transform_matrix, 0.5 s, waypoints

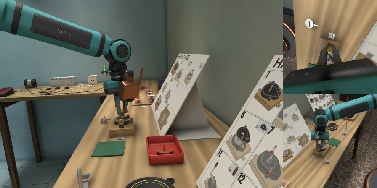R 523 447 65, 1 0 -100, 72 69 1, 18. Camera 776 -275 284, -23 95 -20, 97 22 -5
matrix: -0.690 0.724 0.013 0.523 0.724 0.690 -0.003 0.447 -0.011 0.008 -1.000 0.065; gripper: 0.018

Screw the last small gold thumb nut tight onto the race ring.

matrix: 0.426 0.905 0.006 0.521 0.905 -0.426 0.001 0.447 0.003 0.005 -1.000 0.065; gripper: 0.000
